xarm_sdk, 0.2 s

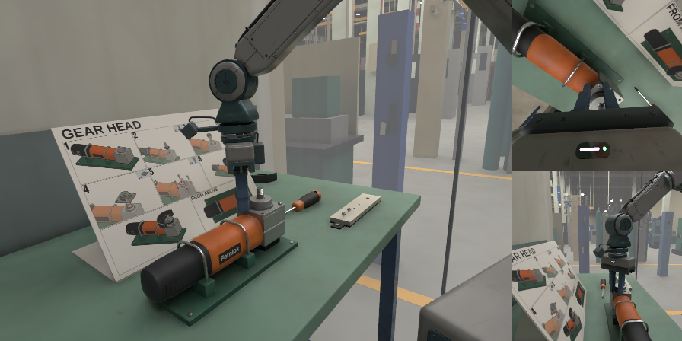R 491 281 104, 0 0 -100, 91 -41 0, 23. Base. Camera -15 522 313, 85 -46 -25, -49 -87 -6
arm.set_servo_cartesian([491.2, 280.8, 103.5, 179.8, 0.0, 65.5])
arm.set_gripper_position(178)
base.move(0.0, 0.0, 0.0)

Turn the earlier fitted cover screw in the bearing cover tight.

arm.set_servo_cartesian([513.4, 273.6, 104.5, 180.3, 0.1, 65.5])
arm.set_gripper_position(99)
base.move(-0.7, 0.0, 0.3)
